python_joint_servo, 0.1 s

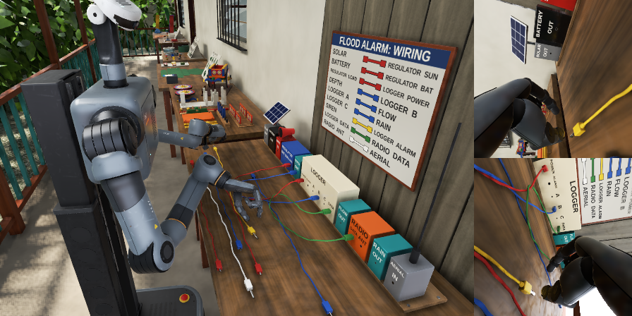R joints 11 22 -65 113 -43 -103 42, 431 -99 881, 21 -63 -74, 98 10 19, 12, tips 17 26 124, 25 67 125, 6 44 75, -13 40 66. L joints -39 42 -1 125 -27 -65 40, 350 524 882, -7 67 -74, -93 -30 -19, 12, tips 17 -26 124, 25 -66 125, 6 -44 75, -13 -40 67. Torso joints 675. Base. Camera 289 -891 1499, 10 89 -45, 99 -12 -1
right.servo_j([0.190, 0.383, -1.126, 1.981, -0.752, -1.806, 0.735])
right.gripper.move(0.012)
right.move_thumb(0.017, 0.026, 0.124)
right.move_index(0.025, 0.067, 0.125)
right.move_middle(0.006, 0.044, 0.075)
right.move_ring(-0.013, 0.040, 0.066)
left.servo_j([-0.673, 0.729, -0.012, 2.190, -0.478, -1.140, 0.701])
left.gripper.move(0.012)
left.move_thumb(0.017, -0.026, 0.124)
left.move_index(0.025, -0.066, 0.125)
left.move_middle(0.006, -0.044, 0.075)
left.move_ring(-0.013, -0.040, 0.067)
torso.move(0.675)
base.move(0.000, 0.000, 0.000)

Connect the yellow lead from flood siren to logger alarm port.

right.servo_j([0.145, 0.352, -1.097, 1.967, -0.800, -1.820, 0.723])
right.move_thumb(0.016, 0.027, 0.124)
right.move_index(0.026, 0.067, 0.125)
right.move_ring(-0.013, 0.041, 0.066)
left.servo_j([-0.672, 0.713, 0.000, 2.176, -0.480, -1.165, 0.714])
left.move_index(0.026, -0.065, 0.125)
left.move_middle(0.006, -0.044, 0.074)
